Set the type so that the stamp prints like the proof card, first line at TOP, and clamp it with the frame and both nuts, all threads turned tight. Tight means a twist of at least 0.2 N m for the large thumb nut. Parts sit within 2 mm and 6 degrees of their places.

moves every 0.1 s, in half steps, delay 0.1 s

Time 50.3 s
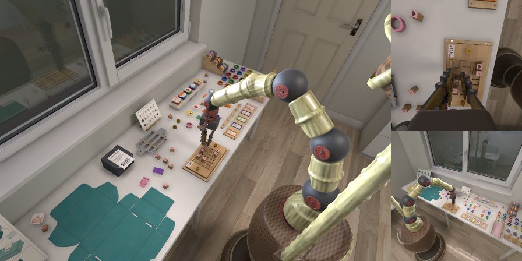C546 R533742473500600499586500449018e585605413

R504504504503504500500
hold
R501496499
R501500501
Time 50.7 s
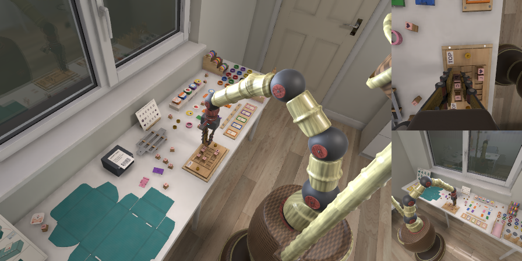C546 R534743474500600500584500446018e585605413

R503512500
R504524499
R504528499
R503524500
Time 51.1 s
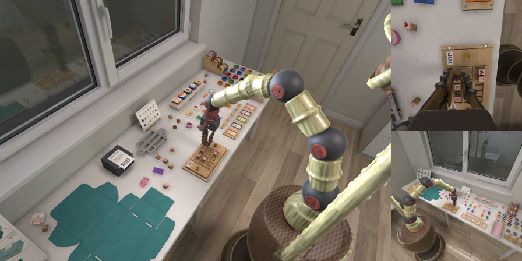C546 R534746474500600500584500446018e584607414

R503520500
R503516500
R501510499
R501504499
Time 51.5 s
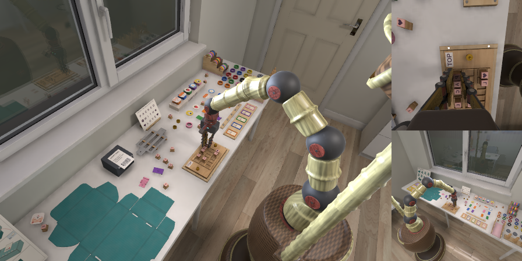C546 R534751475500600500584500446018e583610416

hold
hold
hold
hold
hold
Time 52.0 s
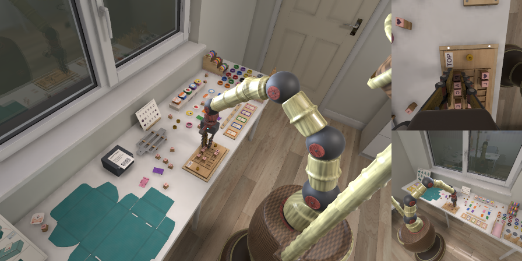C546 R534751475500600500584500446018e583610416

R501500499500500500510
R501500499500500500505
hold
hold
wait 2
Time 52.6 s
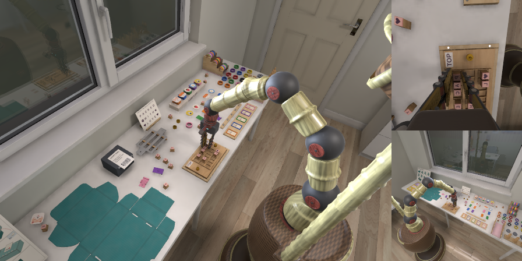C546 R534752474500600500584500446024e582610416

R504494499
R503492500
R503482500
R503468500
